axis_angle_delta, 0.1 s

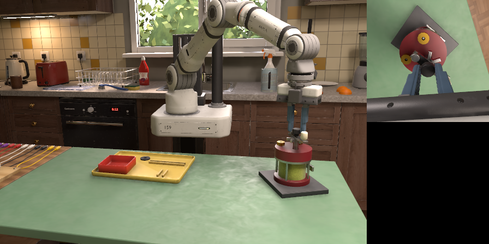R 580 424 179, 0 0 -100, 43 90 0, 24. Base. Camera 1568 271 438, -96 -17 -24, -17 99 -2

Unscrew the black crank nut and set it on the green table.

position: 0.0 0.0 0.0; rotation: 0.00 0.00 1.00 30.5; gripper: 0.0
base: 0.0 0.0 0.0
